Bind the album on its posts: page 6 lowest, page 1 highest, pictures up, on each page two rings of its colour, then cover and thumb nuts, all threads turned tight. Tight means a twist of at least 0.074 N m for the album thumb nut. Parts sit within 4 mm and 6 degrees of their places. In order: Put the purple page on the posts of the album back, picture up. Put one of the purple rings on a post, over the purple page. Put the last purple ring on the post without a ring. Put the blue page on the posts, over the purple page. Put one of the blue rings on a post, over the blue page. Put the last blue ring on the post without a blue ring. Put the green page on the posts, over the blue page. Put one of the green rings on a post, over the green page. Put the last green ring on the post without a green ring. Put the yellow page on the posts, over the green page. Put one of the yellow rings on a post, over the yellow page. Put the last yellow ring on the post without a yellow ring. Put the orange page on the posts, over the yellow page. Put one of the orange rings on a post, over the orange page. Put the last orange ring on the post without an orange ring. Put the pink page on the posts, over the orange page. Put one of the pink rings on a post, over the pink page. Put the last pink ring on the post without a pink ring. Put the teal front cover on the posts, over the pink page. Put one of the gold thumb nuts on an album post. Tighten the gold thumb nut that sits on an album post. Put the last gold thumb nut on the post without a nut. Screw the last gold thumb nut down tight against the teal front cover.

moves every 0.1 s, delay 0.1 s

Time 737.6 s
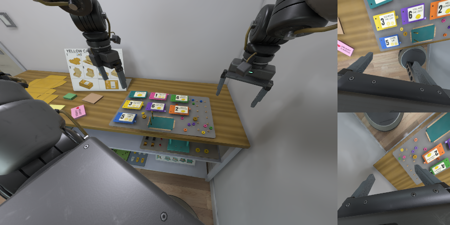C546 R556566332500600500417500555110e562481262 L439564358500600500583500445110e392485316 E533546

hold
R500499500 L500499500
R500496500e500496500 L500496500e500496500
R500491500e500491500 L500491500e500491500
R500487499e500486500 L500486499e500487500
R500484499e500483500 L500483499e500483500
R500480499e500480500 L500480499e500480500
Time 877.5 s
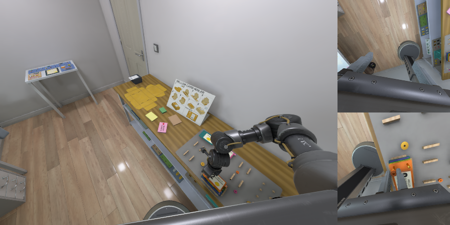C546 R553682304500600500577500564016e608589316 L370565292500600500599500511110e362485230 E493546

R500502500
R501503500
R501504500
R501504500
R500504500
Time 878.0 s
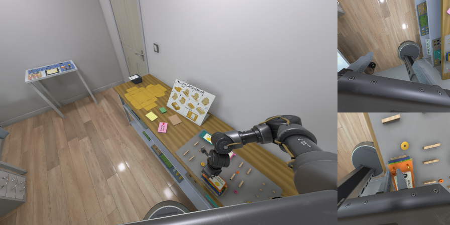C546 R553684304500600500577500564016e609590315 L370565292500600500599500511110e362485230 E493546

R500503500
R500504500
R500505500
R500505499
R500504500
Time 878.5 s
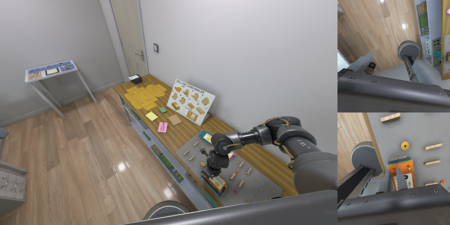C546 R553686304500600500577500564016e609592314 L370565292500600500599500511110e362485230 E493546

R500505500
R500505500
R500506499
R500500500
hold
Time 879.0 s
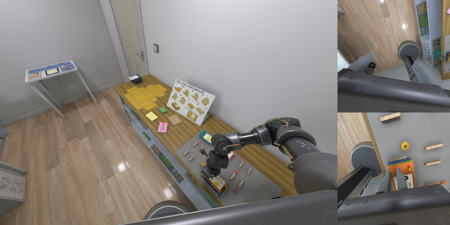C546 R554687304500600500577500564016e609592315 L371565292500600500599500511110e362486230 E493546

hold
hold
hold
hold
hold
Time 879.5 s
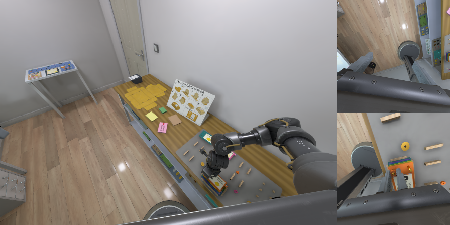C546 R553687304500600500577500564016e609592314 L370565292500600500599500511110e362485230 E493546

R500501499
R500503499
R500505499
R500505500
R500505500
R500505500
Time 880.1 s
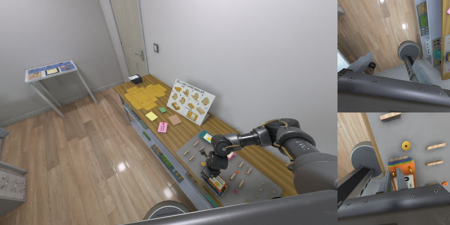C546 R553689303500600500577500564016e609594313 L370565292500600500599500511110e362485230 E493546

R500505500
R500505500500499500510
R500504500500499500507
R500503500500500500500
hold
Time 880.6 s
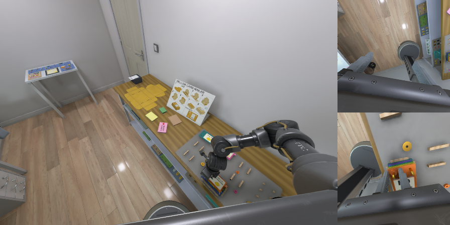C546 R553691303500600500576500565023e609595313 L370565292500600500599500511110e362485230 E493546

hold
hold
hold
R500488500
R501475500
R504467501500499500500
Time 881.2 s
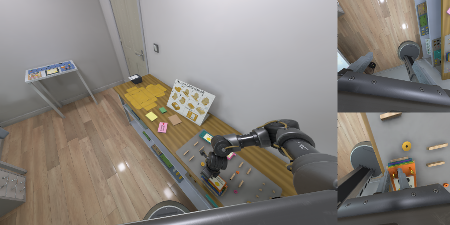C546 R553687303500600500577500564023e609592314 L370565292500600500599500511110e362485230 E493546

R510467501500497500503
R524476502500494500500
R538487504500491500500
R548500504500489500500
R552508505500487500500
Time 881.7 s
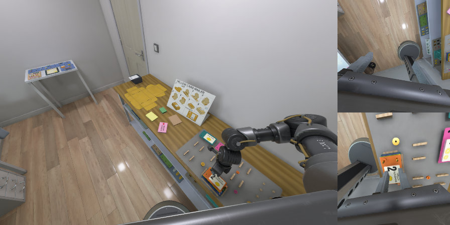C546 R568677305500600500568500573026e624582307 L371565292500600500599500511110e362485230 E493546

R553512505500485500500e537484463
R553513505500484500500
R552515505500484500500
R551516505500485500500
R548519505500487500500
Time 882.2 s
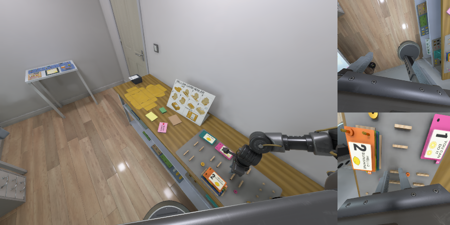C546 R595684307500600500546500589026e640575289 L371565292500600500599500511110e362486230 E493546

R543521504500489500500
R531522503500492500500
R517519502501495500500
R506511501
hold
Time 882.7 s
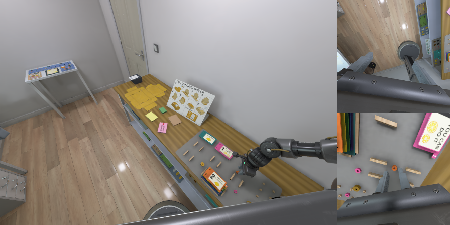C546 R609694308500600500534500594026e641576284 L370565292500600500599500511110e362486230 E493546

R500500500500500500500
hold
R500500500
R499501500
R499505500
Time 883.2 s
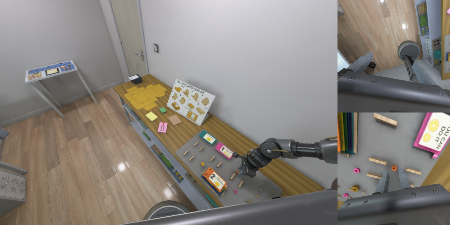C546 R609694309500600500534500594026e641577284 L370565292500600500599500511110e362486230 E493546

R500510500
R500514500
R500515500
R500513501
R501509500
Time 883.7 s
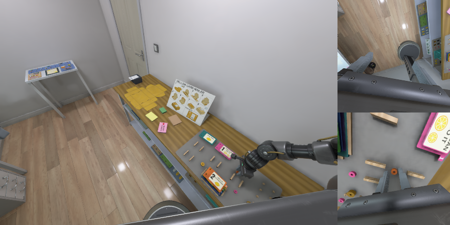C546 R609701309500600500534500594026e639581286 L370565292500600500599500511110e362486230 E493546

R500504500
hold
hold
R500500500500500500486
hold
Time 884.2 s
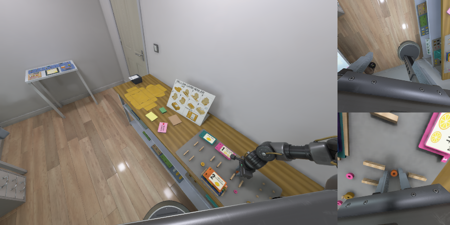C546 R609702309500600500534500594020e639582286 L370565292500600500599500511110e362486230 E493546

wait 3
R500500500500500500495
hold
hold
R499491500500501500500
R496481500500502500500
R487472501500505500500
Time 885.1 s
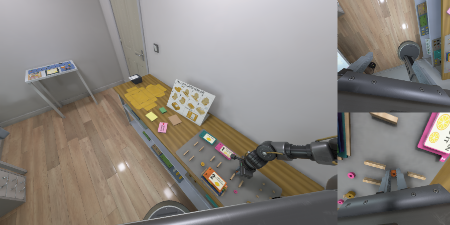C546 R609698309500600500536500593015e640579285 L370565292500600500599500511110e362486230 E493546

R476469500500509500500e501487506
R465472501500512500500
R457476502499514500500
R453481502499515500500
R452484502500516500500
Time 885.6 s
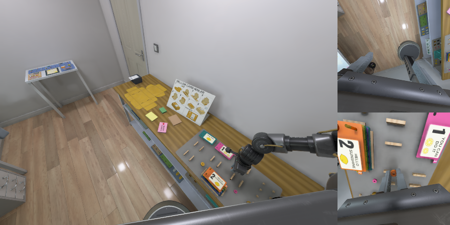C546 R590684310500600500555500584015e637577292 L370565292500600500599500511110e362485230 E493546

R451486502500516500500
R452488501500515500500
R455493501500513500500
R459499501499511500500
R470505501499508500500
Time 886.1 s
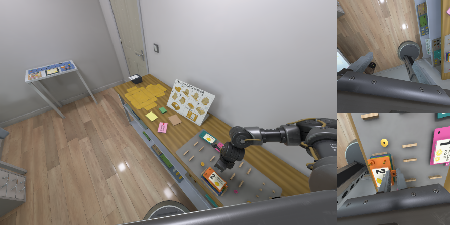C546 R566680311500600500574500568015e622583308 L370565292500600500599500511110e362485230 E493546

R483510501500505500500
R494508500
hold
R501500499500500500500
hold
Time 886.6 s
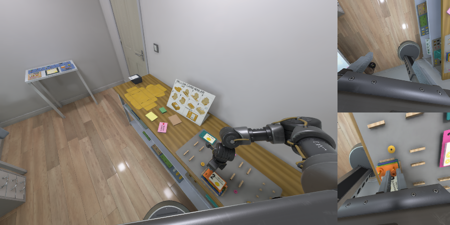C546 R562682311500600500577500564015e617587310 L370564292500600500599500511110e362485230 E493546

R499500500
R499502500e498498502
R500504500
R501504500
R501504500
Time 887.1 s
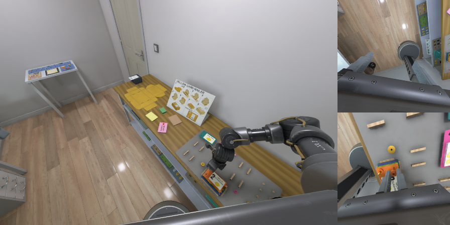C546 R562684311500600500577500564015e617587311 L371565292500600500599500511110e362486230 E493546

R500503500
R500503500
R500504500
R500505500
R500505500
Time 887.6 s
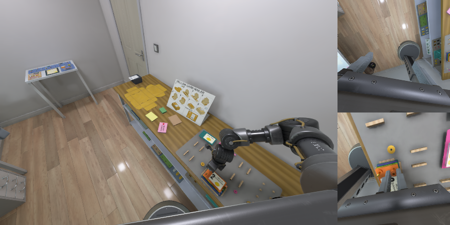C546 R562686311500600500577500564015e617588310 L370565292500600500599500511110e362486230 E493546

R500505500
R500505500
R500505500
R500505500
R500505500
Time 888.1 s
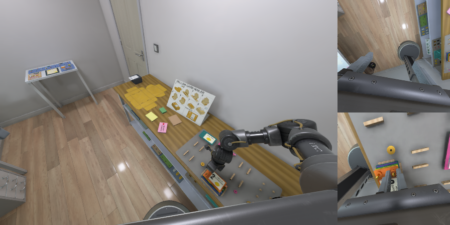C546 R562689311500600500577500564015e616590310 L370565292500600500599500511110e362486230 E493546

R500505500
R500505500
R500505500
R500504499500500500510
R500503499500500500507
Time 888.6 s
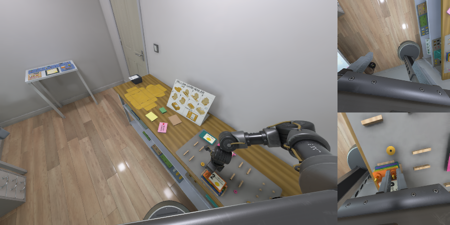C546 R562691311500600500577500564015e616591309 L370565292500600500599500511110e362486230 E493546

hold
R500501500
hold
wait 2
R500489500
R500477500
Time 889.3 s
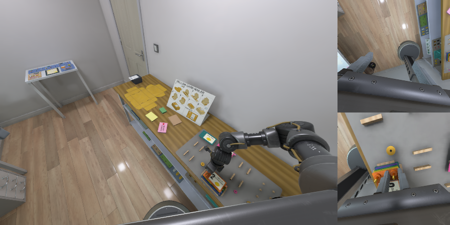C546 R562692311500600500577500564022e616591309 L370565292500600500599500511110e362486230 E493546

R501468502
R505467506500500500540
R513474516500500500540
R522485525500500500540
R528497532500500500540
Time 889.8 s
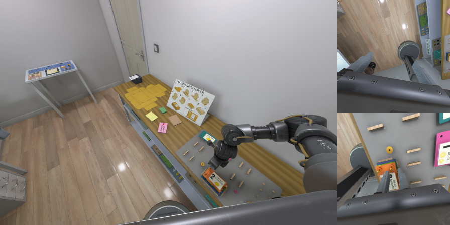C546 R566677315500600500577500564032e622581309 L371565292500600500599500511110e362486230 E493546

R532504537500500500531
R533510539
R533512540500500500500
R532514538e499496503
R532515537e495499506
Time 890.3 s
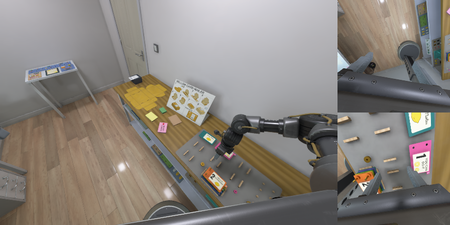C546 R582681334500600500577501564071e625578307 L370565292500600500599500511110e362486230 E493546

R529518535e492505506
R525521530
R518521521
R510518512
R504511504
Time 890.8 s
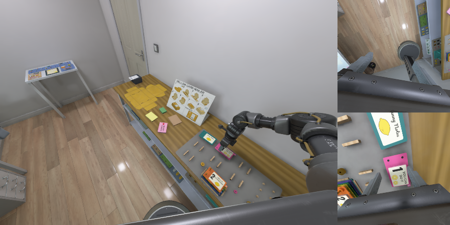C546 R595691349499600500577501564071e620582310 L370565292500600500599500511110e362486230 E493546

hold
hold
R500499500
R500501500
R500506500
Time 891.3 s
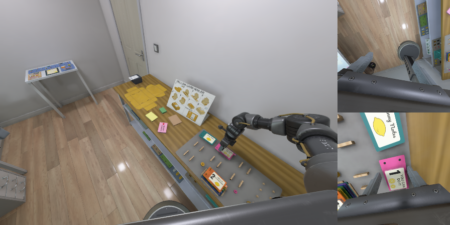C546 R596692350500600500577500564071e620583310 L370565292500600500599500511110e362486230 E493546

R499512500
R499513500
R500511500
hold
R500501500
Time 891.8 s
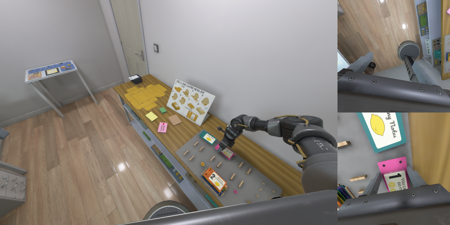C546 R595698350500600500577500564071e617586311 L370565292500600500599500511110e362486230 E493546

hold
R500500500500501500488
hold
R500500500500500500500
hold
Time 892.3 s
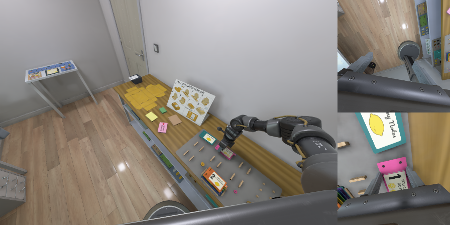C546 R595698350500600500577500564060e617586311 L370565292500600500599500511110e362486230 E493546

R500500500500500500497
hold
hold
R500500500500500500508
hold
hold
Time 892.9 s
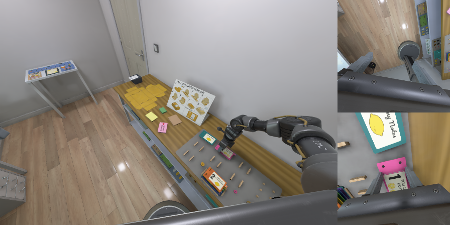C546 R595698350500600500577500564060e617586311 L370565292500600500599500511110e362486230 E493546

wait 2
R498490496
R494480490
R485474479
R477474467
R472476459
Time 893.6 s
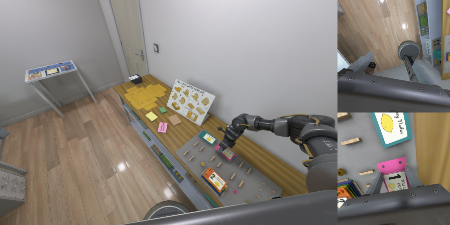C546 R589688342500600500577500564060e624581307 L370565292500600500599500511110e362486230 E493546

R470479457
R468482456
R468483455
R468484455
R468487456e488505510
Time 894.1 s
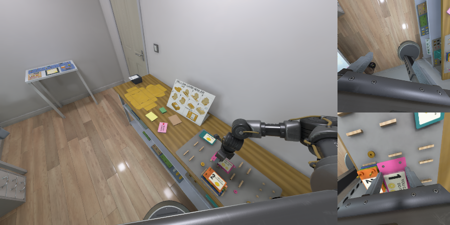C546 R573678319500600501577500564060e626580306 L370565292500600500599500511110e362486230 E493546

R469494457e482509514
R473503462e479516512
R482512475
R491516487
R498512495
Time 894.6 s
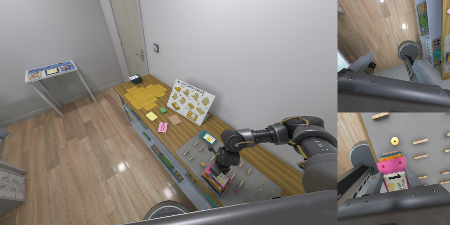C546 R562680303500600500577500564060e618587310 L371565292500600500599500511110e362485230 E493546

R500505498500500500500
hold
hold
hold
R500501500
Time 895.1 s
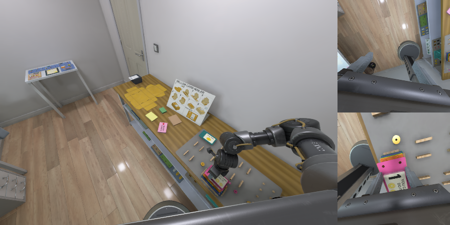C546 R561682303500600500577500564060e618588310 L370565292500600500599500511110e362485230 E493546

R500503500
R500504500
R500504500
R500504500
R500504499
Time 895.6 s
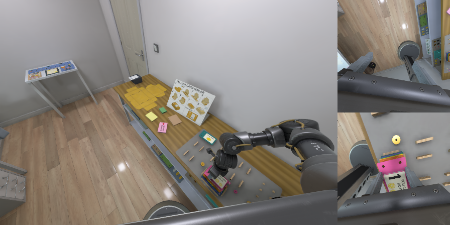C546 R561684303500600500577500564060e617589309 L370565292500600500599500511110e362486230 E493546

R500504499
R501505500
R501505500
R500505500
R500506500
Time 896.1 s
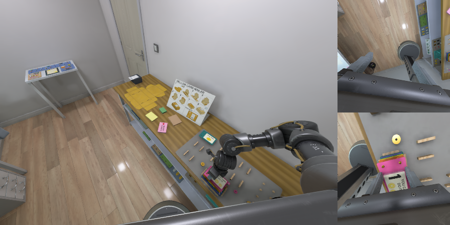C546 R561686303500600500577500564060e617590308 L370565292500600500599500511110e362486230 E493546

R500506500
R500505500
R500505500
hold
R500502500500500500510
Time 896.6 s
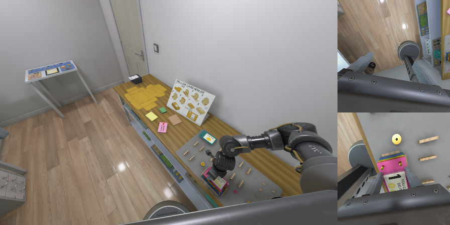C546 R561689303500600500577500564060e617592308 L370565292500600500599500511110e362485230 E493546

R500501500500500500508
hold
R500500500
hold
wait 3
R500487500
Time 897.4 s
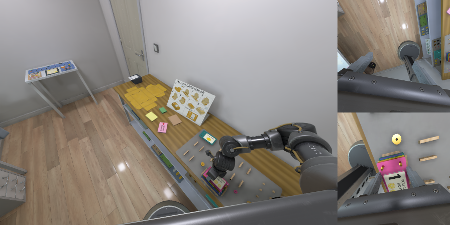C546 R561689303500600500577500564068e617592308 L370565292500600500599500511110e362485230 E493546

R501475499
R508473495
R518479489500500500460
R532490481500500500460
R543500475500500500460
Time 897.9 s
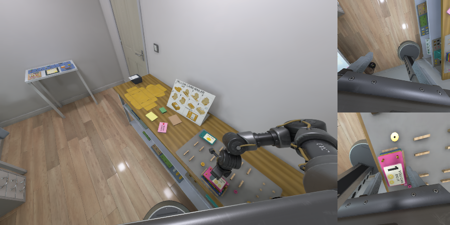C546 R567679300500600500577500564068e626585303 L371565292500600500599500511110e363485230 E493546

R549508471500500500464
R548513472
R544521474
R537526478
R524527486500499500500e508499483
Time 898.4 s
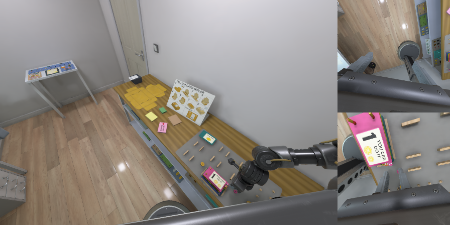C546 R590686286500600500577500564026e643579279 L370564292500600500599500511110e362486230 E493546

R513523493
R504514498
R501505499
hold
hold
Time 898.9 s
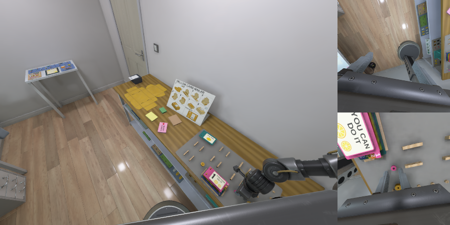C546 R595694282500600500576500564026e643581278 L370565292500600500599500511110e362485230 E493546

hold
R500505500
R500511501
R499515500
R499516500
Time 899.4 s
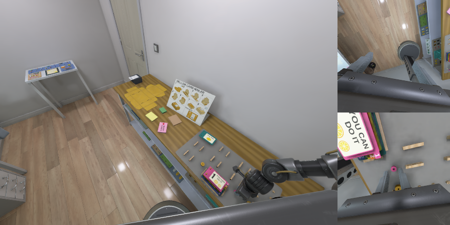C546 R595697283500600500577500564026e642583279 L370565292500600500599500511110e362485230 E493546

R499513500
R500508499
R500504500
hold
R500500500
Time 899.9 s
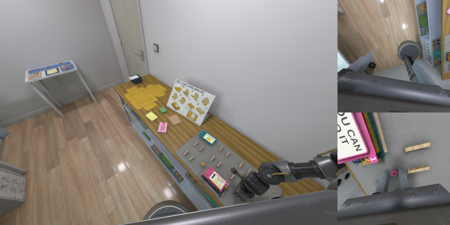C546 R595702283500600500576500564026e640586279 L370565292500600500599500511110e362485230 E493546

R500500500500500500486
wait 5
R500500500500500500494
hold
hold
R500490500
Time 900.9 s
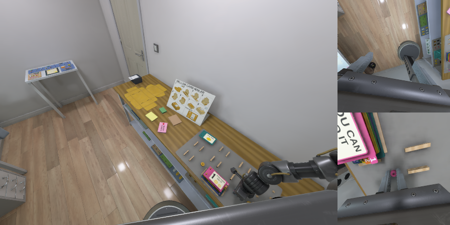C546 R595702283500600500576500564016e640586279 L370565292500600500599500511110e362485230 E493546

R499478501
R496466503
R491460506
R483459514
R475463521
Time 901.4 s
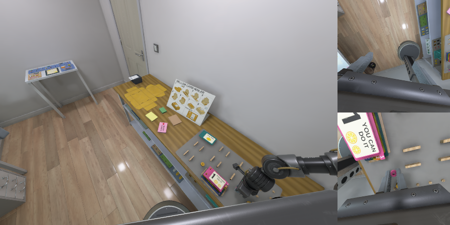C546 R591685286500600501577500564016e643578280 L370565292500600500599500511110e362486230 E493546

R467473528
R463484532e470508548
R460493535
R460499535
R462504532
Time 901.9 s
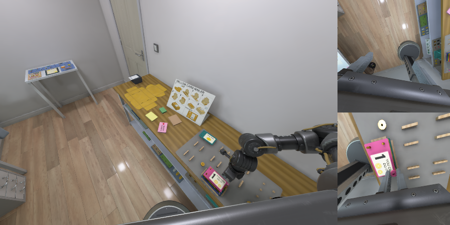C546 R572677302500600500576500564016e628581302 L370564292500600500599500511110e362485230 E493546

R467508528
R477512519
R487514510
R495510504
hold
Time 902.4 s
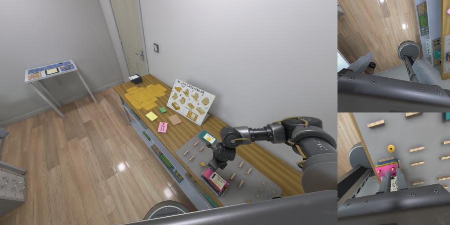C546 R562682311500600500576500564016e617587310 L370564292500600500599500511110e362485230 E493546

hold
hold
hold
R500502499
R500503499
R500504499
